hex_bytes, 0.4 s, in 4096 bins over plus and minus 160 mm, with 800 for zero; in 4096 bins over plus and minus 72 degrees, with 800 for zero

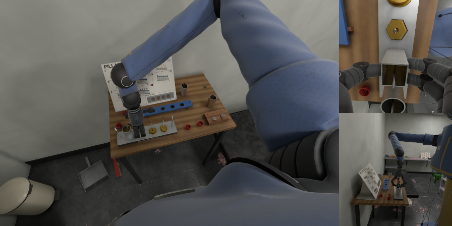R -164 704 412, -2 100 1, 24 2 -97, 36, tips 0 -31 159, 15 27 160, -15 27 160. Head -22 53. Camera 783, 0 81 59, 100 0 0

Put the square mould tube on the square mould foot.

7FA7FA7C9800800800B7E80076F81E80087F817800871810800800
